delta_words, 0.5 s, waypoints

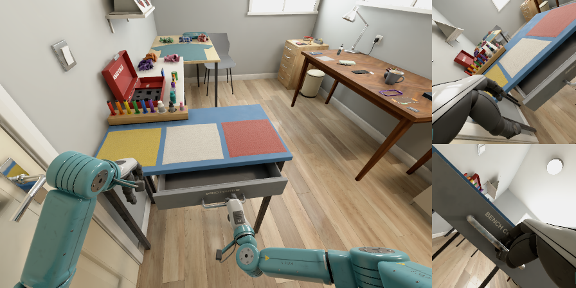R 52 634 360, -10 71 70, -10 -71 70, 0, tips 15 42 122, 24 51 124, 4 49 123. L -230 440 298, 0 100 0, 14 0 -99, 64, tips 15 -7 125, 21 -86 125, 4 -87 125. Base. Head -8 42. Camera 1392, 0 67 74, 100 0 0

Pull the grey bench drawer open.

R right 9 up 2 near 67 tipaway 0t502522490i495483492m501495498 L near 1 tipaway 0 open 1t500500500i500500500m500500500 E499500
